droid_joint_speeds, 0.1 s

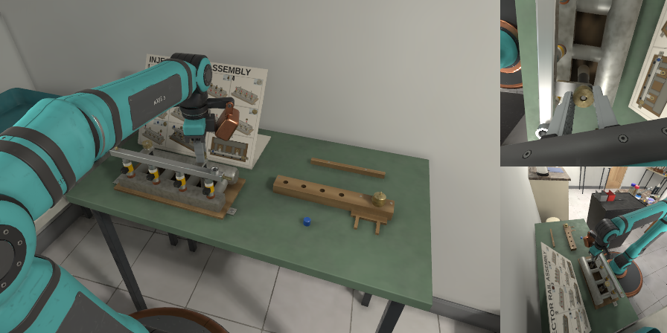R joints -35 -18 119 0 79 74, 398 235 136, 0 0 -100, 64 77 0, 27. Camera 50 -420 671, 48 62 -62, 78 -63 -3

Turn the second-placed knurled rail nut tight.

[-0.01, 0.00, 0.00, 0.00, -0.01, 2.09, 1.00]
